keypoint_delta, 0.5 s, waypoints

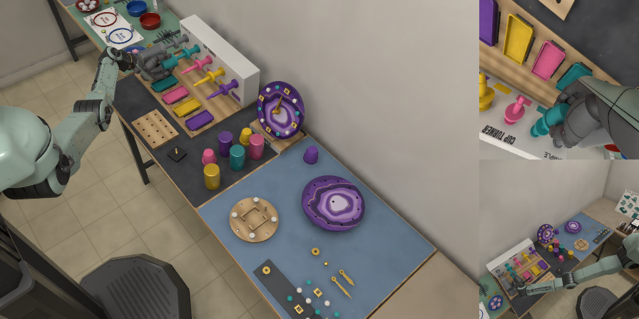R -286 1095 1254, 80 2 60, -6 100 6, 37, tips 18 27 148, 31 84 149, 8 83 148, -13 51 67. Base. Camera 1210, 1 82 57, 100 -1 0

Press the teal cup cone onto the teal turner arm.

R497499496499514501501485500t508549479i497476493m499478492r500499501 B501500498
